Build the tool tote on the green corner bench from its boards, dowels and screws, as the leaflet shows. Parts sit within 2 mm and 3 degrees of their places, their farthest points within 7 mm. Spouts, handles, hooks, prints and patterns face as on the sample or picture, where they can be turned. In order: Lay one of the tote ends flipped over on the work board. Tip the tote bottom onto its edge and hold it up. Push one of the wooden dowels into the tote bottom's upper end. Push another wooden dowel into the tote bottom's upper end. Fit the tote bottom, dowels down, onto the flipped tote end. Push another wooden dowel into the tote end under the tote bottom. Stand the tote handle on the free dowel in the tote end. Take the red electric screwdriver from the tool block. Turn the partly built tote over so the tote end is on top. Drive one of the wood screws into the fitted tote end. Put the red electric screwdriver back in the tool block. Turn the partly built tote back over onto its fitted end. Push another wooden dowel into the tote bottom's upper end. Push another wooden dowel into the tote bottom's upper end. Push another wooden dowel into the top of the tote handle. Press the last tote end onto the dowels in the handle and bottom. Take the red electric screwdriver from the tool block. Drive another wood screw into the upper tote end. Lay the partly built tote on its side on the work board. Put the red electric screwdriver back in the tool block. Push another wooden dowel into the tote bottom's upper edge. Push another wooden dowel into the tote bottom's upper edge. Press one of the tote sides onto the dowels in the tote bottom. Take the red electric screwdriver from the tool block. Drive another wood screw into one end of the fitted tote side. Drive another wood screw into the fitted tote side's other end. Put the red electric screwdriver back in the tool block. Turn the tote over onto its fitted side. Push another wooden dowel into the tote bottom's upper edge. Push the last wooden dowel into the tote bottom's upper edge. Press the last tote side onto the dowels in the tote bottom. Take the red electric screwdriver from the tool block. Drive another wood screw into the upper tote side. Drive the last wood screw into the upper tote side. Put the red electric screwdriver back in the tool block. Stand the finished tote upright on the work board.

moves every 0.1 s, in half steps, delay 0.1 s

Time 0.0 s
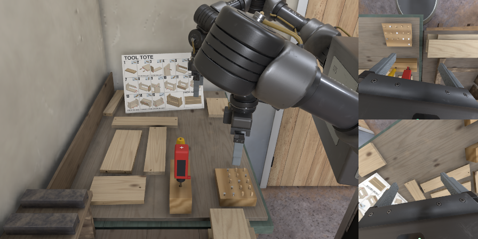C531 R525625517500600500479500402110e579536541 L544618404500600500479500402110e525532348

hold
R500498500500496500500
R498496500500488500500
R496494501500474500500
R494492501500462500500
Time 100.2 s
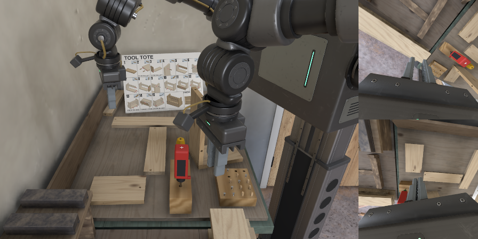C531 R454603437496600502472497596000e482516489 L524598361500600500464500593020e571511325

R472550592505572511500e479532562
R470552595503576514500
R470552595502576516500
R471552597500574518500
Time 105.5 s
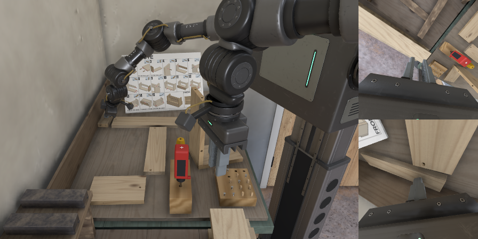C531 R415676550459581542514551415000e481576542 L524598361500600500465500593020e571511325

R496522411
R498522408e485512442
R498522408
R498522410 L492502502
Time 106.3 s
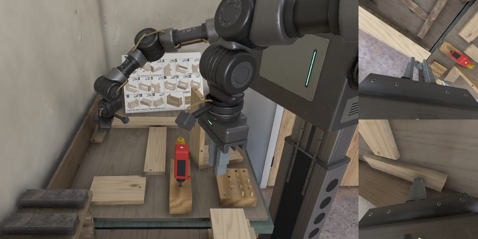C531 R415676516459581542515551415000e475580520 L524598361500600500464500593020e571511325

R498522408
R498522408e501514424
R498522408
R499522406
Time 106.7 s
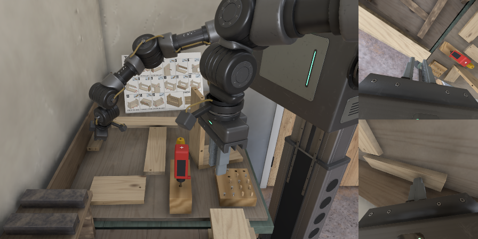C531 R415676501460581542515551415000e475582507 L525598361500600500464500593020e571511325

R502522407
R518522414
R537522426
R559522442
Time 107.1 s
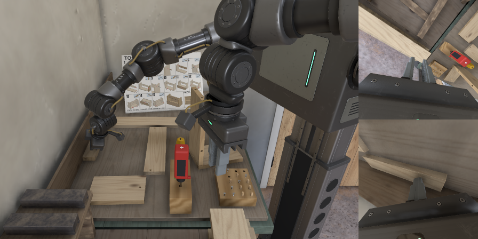C531 R416676485459581542514551415000e476584492 L524598361500600500464500593020e571511325

R572522457
R579522468
R580522474e501508504
R575520477e502506500
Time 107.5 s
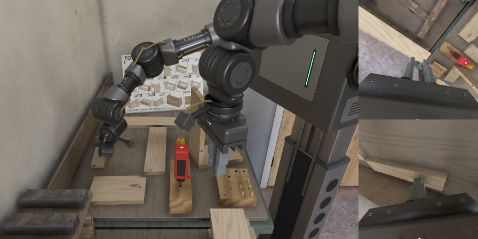C531 R428676475458581541515550415000e477584491 L524598361500600500464500593020e571511325

R565516479e501500494
R542506488e498488492
R521494495e494478493
R506492501e495480497
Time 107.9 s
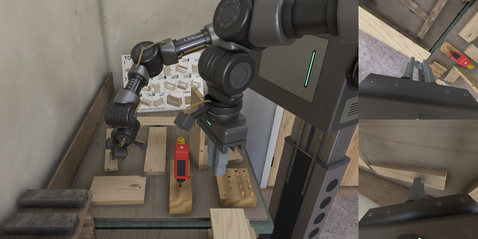C531 R439676471458582540515550415000e476583490 L524598361500600500464500593020e571511325

hold
hold
hold
hold
